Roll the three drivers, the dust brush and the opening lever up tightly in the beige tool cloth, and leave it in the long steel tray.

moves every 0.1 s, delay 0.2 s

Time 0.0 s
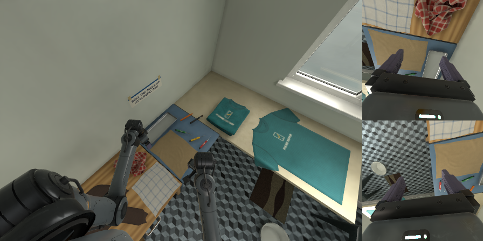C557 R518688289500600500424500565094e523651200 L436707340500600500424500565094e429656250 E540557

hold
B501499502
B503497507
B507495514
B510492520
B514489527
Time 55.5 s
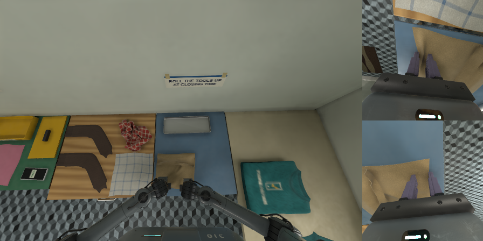C569 R509728228500600500501500400030e588645194 L474728230500600500500500600017e404640183 E500569

R501502505500500500490 L499502504501500500495
R501502504500500499493 L499502505500500500500
R501502504500500499495 L500502504
L500502502
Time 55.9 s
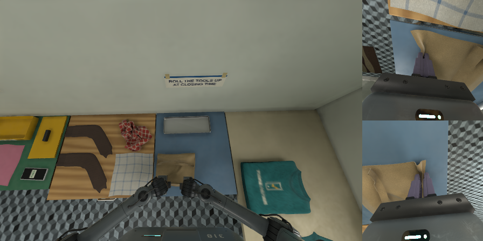C569 R509728230500600500501500400006e587645194 L474728232500600500500500600003e404640184 E500569

hold
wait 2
R501489504 L499490504
R501475510 L499477509
R499463516 L501466515
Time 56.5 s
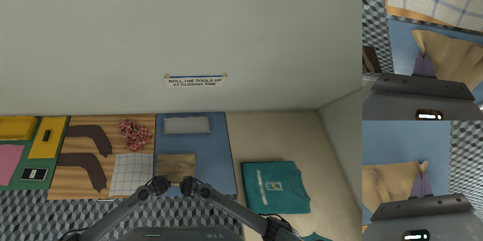C569 R509728230500600500501500400003e587645194 L474728232500600500500500600003e406641183 E500569

R499457523 L500460522
R500459532 L500461530
R501465539 L499467536
R500472545 L499474542
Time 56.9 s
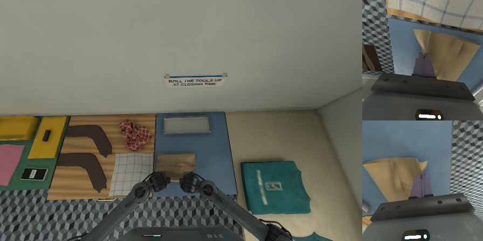C569 R509710239500600500501500400003e579646185 L474712240500600500500500600003e416642176 E500569

R499480549 L499481547
R499488553 L500489550
R500496554 L500496550
R500507551 L500507548
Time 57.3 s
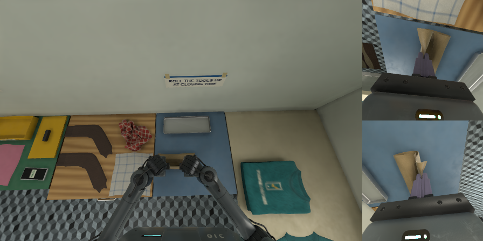C569 R509700256500600499501499400003e566648188 L474702257500600500500500600003e430646179 E500569

R500519547 L500519544
R500532539 L500531535
R500541530 L500538526
R500542517 L499538514
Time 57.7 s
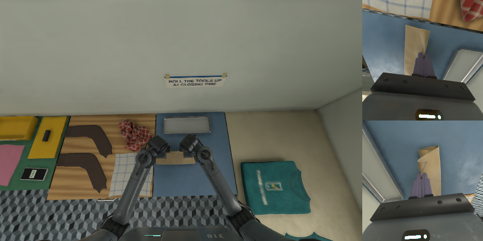C569 R509703279500600499501499400003e556650204 L474705278500600499500501600003e439649196 E500569

R501537507 L499533506
R501529501 L500526500
R500520499 L500519498
R500510499 L500510499
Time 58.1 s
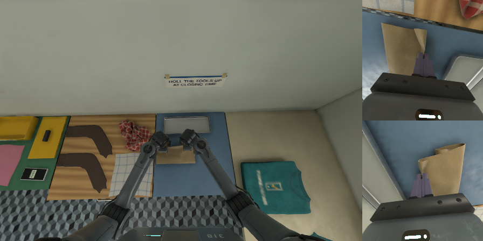C569 R509720288501600499501499400003e558649215 L474721286500600499500501600003e436650206 E500569

hold
R501501499
hold
hold
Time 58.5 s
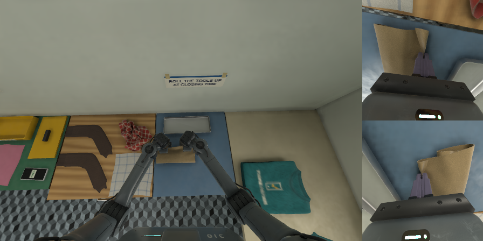C569 R509726288500600500501500400003e558648217 L474726285500600500500500600003e435649208 E500569

hold
R500500500500500500511 L500500500500500500511
hold
hold
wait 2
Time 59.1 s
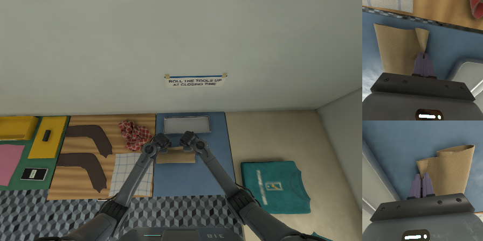C569 R509726288500600500501500400014e559648217 L474726285500600500500500600008e435650207 E500569

hold
R500494501 L500494501
R500484503 L500484502
R502476498500500500540 L497475498500500500540
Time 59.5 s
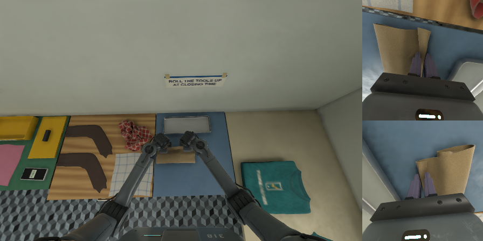C569 R509726288500600500501500400014e559648217 L474726285500600500500500600014e435650207 E500569

R507471487500500500540 L493471490500500500540
R514475473500500500540 L487476477500500500540
R521486463500500500540 L480486466500500500540
R521496462500500500540 L479495465499500501540
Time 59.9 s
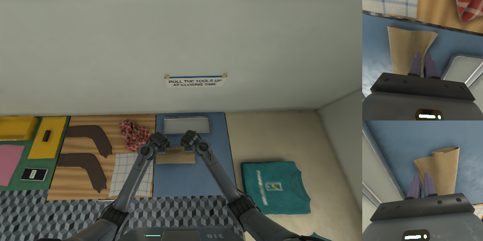C569 R511714284500600500500500400014e558649211 L472714283500600500499500600014e436650202 E500569

R516503470500500500540 L484503473499500501540
R510504482500500500530 L490505485500500500532
R505503491 L494503492
R502502496 L497502496
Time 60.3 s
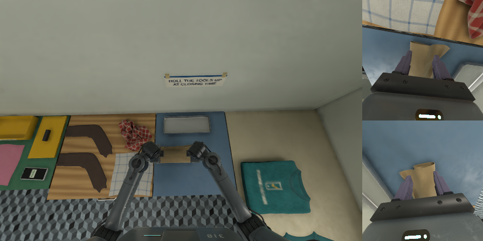C569 R519713270500600500500500400054e565649196 L464713270500600500499500600054e433648188 E500569

hold
hold
hold
hold
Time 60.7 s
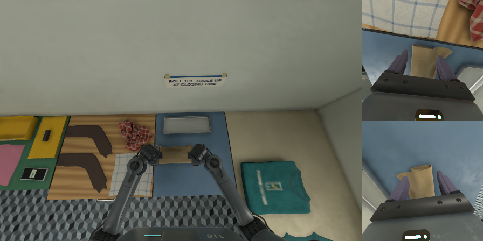C569 R520714269500600500500500400072e567649193 L463714268500600500499500600072e432648185 E500569

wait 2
R500510500 L500510500
R500520500 L500519500
R501523500 L500522500
R500522500 L500522500
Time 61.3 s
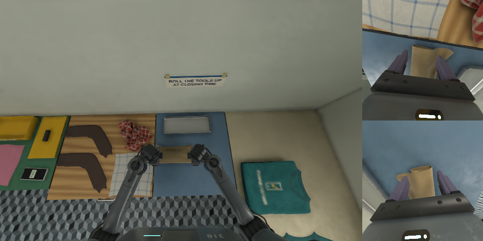C569 R520717269500600500500500400072e568649194 L463717268500600500500500600072e431648186 E500569

R500520500 L500521499
R500516499 L499516500
R500509500500500500500 L500509500
hold
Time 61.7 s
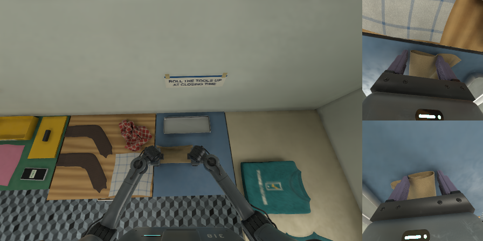C569 R520727268500600500500500400072e571649198 L463727268500600500500500600072e427648190 E500569

L500500500
R500500499500500500460 L500500500500500500460
R500500499500500500460 L500500500500500500460
R500501500500500500460 L500500500500500500460
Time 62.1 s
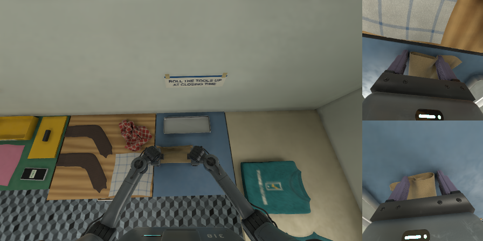C569 R520727269500600500500500400072e571649199 L463728268500600500499500600072e426648190 E500569

hold
R500500500499500500460 L500500500500500500460
R500500499499500500490 L500500499500500500490
R500501499500500500490 L499500499500500500490
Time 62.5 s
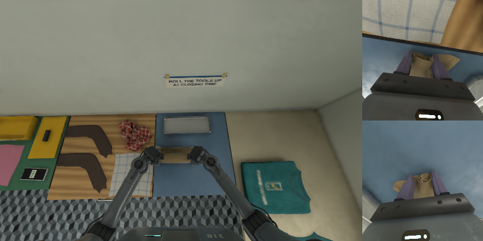C569 R520727269500600501500501400038e571649199 L463728268500600500499500600043e426648190 E500569

R500501499500500500490 L500500499500500500490
R500500500500500500490 L500500500500500500490
R500500500500500500490 L500500500500500500490
R500500500500500500490 L500500500500500500493
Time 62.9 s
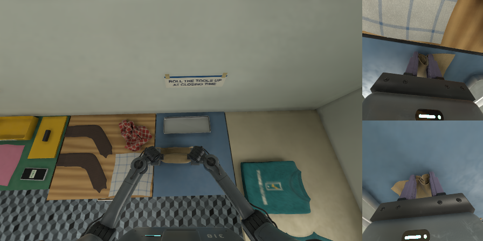C569 R520727269500600500500500400035e571649199 L463727268500600500499500600015e426648190 E500569

R500501500500500500490 L500500500500500500493
R500501500500500500490 L500500500500500500493
R501500500500500500490
R501500500500500500490
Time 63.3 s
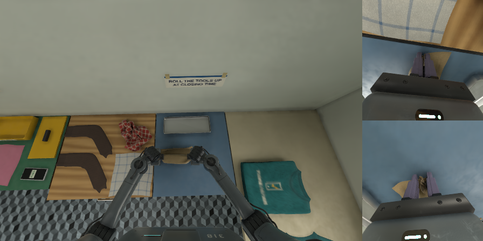C569 R520727269500600500500500400025e571649199 L463727268500600500500500600008e426648190 E500569

R500500500500500499490
R500501500500500499494
R500501500500500500494
R500500499500500500492
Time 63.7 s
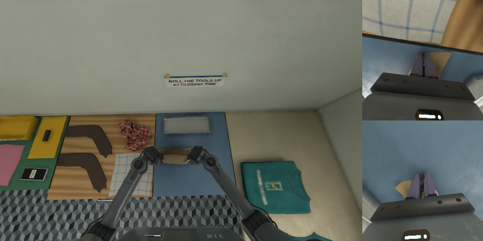C569 R520727269500600500500500400015e571649199 L463727268500600500499500600008e426648190 E500569

hold
hold
hold
hold
hold
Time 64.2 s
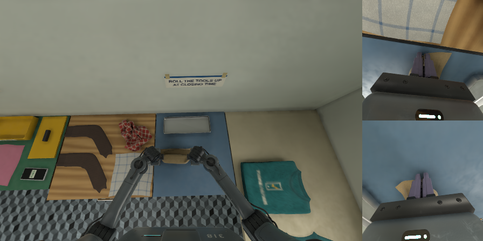C569 R520727268500600500500500400008e571649199 L463727268500600500499500600008e426648190 E500569

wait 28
R501485504 L500486503
R503471509 L503471508
R511468520 L512468519
R521473530499499500500 L520473529
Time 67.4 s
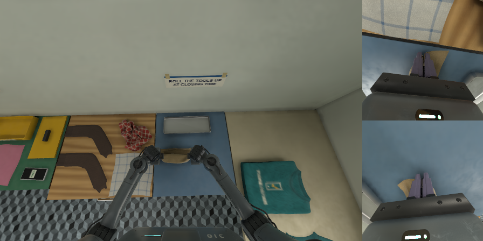C569 R520723270500600500500500400008e571649198 L463723269500600500499500600008e427648190 E500569

R526480538 L526480537500499500500
R526486541500499500500 L527487539
R524492543 L524492541
R520496545 L521495544500499500500
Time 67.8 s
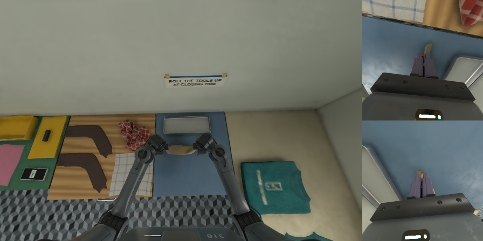C569 R529712283500600500501500400008e562650200 L472713282500600500499500600008e436649198 E500569

R515500548500499500500 L516499546
R512503549 L511503547500499500500
R507508548 L506508547
R502512547501500499500 L502512546
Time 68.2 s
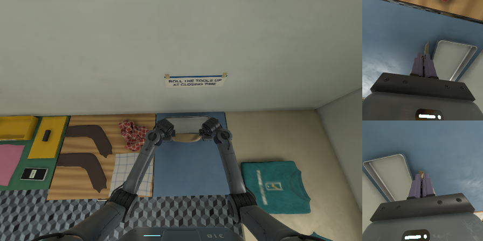C569 R538712304499600499503499400008e559649216 L481712302500600500498500600008e443648218 E500569

R499515542 L499516542
R499518534 L498518534
R500519516 L499519516
R500519500 L500519501
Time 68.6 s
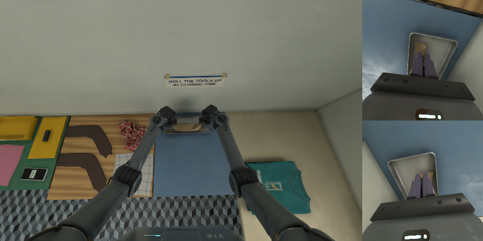C569 R539717323500600500503500400008e561642238 L482718321500600499497501600008e447641240 E500569

R500517492 L500516492
R500511494 L499511493
R500505498e498503495 L500506498
hold
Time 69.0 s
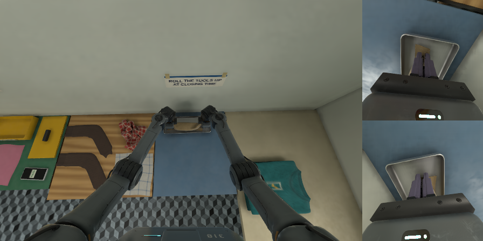C569 R539725324500600500503500400008e561639244 L482725322500600500497500600008e448638246 E500569

hold
hold
R500500500500500500536 L499500500500500500536
hold
hold
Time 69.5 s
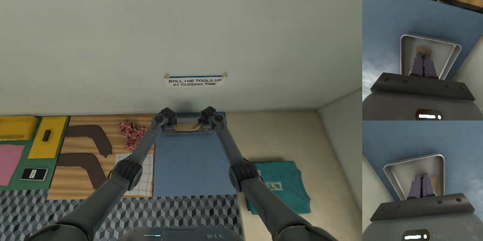C569 R539726324500600500503500400008e561640243 L482726322500600500497500600008e448638245 E500569

hold
R500500500
L500500500
hold
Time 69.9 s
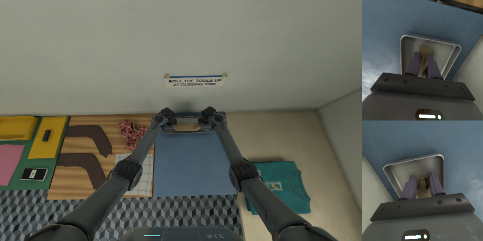C569 R539726324500600500503500400042e561640243 L482726322500600500497500600029e448638245 E500569

hold
R500499500 L500499500
R500490500 L500490500
R500480499 L500480499
R500470493 L497470493
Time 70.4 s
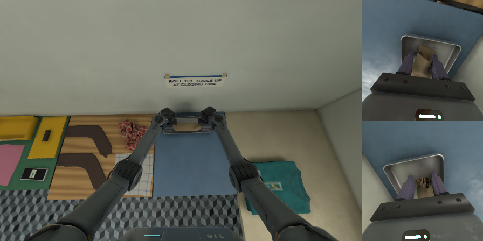C569 R539725324500600500503500400044e561640243 L481725322500600500497500600044e448638245 E500569

R501464485500499500540 L493463484500500500540
R503464474499499500540 L488463472500500500540
R505466465499500500540 L484466463499500500540
R506470459500500500540 L482470458499500501540
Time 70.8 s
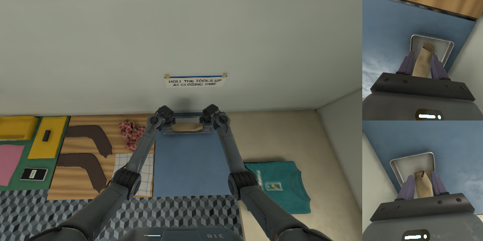C569 R539709318500600500504500400044e559645231 L479709315500600501497499600044e446644232 E500569

R506474456499500500540 L481474456499500501540e499510451
R506477455 L480477455
R505479455 L480480455
R505483459 L482484459500500500500
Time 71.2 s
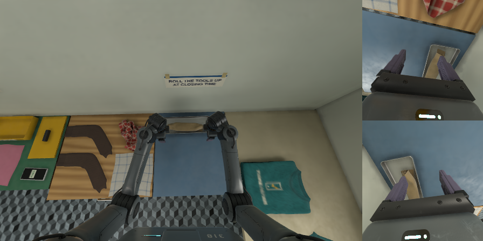C569 R542698301500600500503500400089e554648217 L471697299500600500497500600084e446648216 E500569

R505487466 L485488466
R503493481 L492493481
L498498494
R500500501
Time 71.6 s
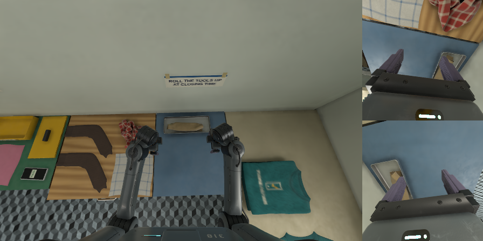C569 R544691285500600500503500400093e548648200 L464691283500600501497499600094e446649197 E500569

hold
hold
hold
hold
